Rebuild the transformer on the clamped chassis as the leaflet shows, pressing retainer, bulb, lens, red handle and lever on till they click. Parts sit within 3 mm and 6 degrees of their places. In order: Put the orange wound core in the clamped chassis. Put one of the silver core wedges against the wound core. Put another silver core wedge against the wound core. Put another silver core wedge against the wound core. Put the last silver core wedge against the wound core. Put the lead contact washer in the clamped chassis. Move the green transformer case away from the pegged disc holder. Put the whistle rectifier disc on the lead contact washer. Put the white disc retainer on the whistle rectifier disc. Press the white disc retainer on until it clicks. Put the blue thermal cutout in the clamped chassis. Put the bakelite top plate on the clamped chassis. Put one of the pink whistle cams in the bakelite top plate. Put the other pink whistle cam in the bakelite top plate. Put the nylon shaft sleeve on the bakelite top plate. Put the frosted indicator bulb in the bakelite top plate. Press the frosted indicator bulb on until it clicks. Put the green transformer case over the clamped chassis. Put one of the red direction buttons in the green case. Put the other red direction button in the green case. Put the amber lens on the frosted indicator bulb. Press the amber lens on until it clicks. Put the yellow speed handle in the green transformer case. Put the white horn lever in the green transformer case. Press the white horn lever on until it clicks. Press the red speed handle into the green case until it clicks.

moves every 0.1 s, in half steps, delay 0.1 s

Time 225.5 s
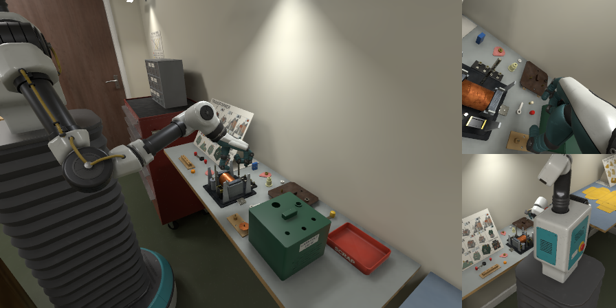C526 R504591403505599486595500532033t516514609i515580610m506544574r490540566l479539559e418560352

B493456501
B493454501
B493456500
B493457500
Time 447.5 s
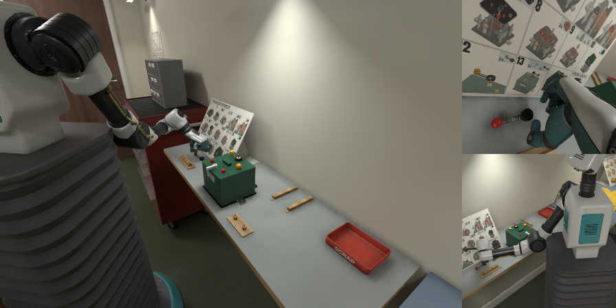C526 R457623501500600499600500498021t517522606i517572608m506543574r490540566l479539560e411563425

hold
hold
hold
hold
R500504497
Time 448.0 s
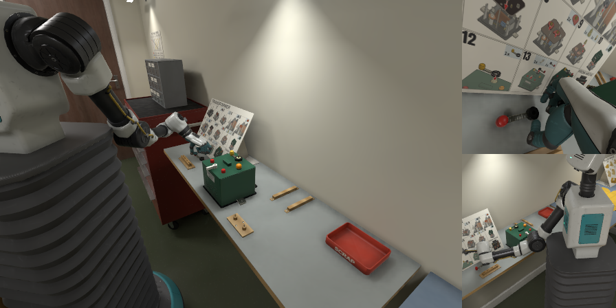C526 R456625502500600500600500498021t517522606i517572608m506543574r490540566l479539560e411563425

R502512496
R502522496
R500528497t500505500i500495500
R500524497
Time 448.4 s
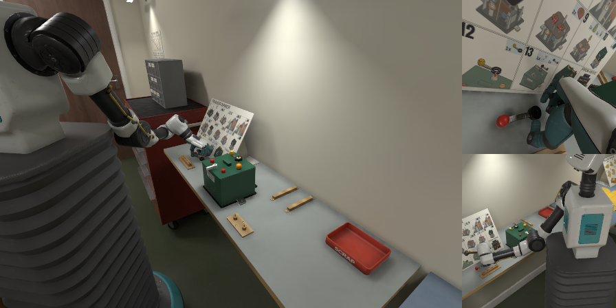C526 R457629501500600500600500498020t517522606i517572608m506543574r490540566l479539560e411563426

R499518498i501495500
Ri501495500
R498500497t501501500i501495500
R498496497501500502500t501499500i499500500
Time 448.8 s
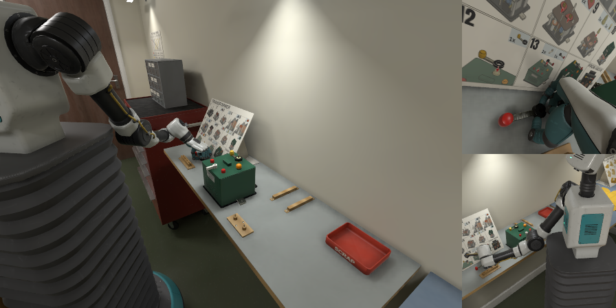C526 R457632501500600500600500498012t517526607i518564608m506543574r490540566l479539560e412563427

Rt501505498i501495497m500500499r500500499l500500499
Rt500513495i502488494m500500497r500500497l501500497
Rt501518492i503483491
Rm500500497r500500497l501500497
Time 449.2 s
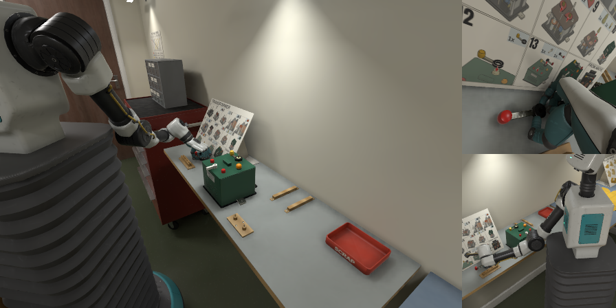C526 R457632501500600500600500498011t518528606i518564607m506543572r490540564l479539558e412563426

Rt502519491i504481490m500500497r500500497
R499490498t501519491m500500497r500500497l500500498
R499482498m500500497r500500497l500500498
R497478500m500500497r500501497l500501498
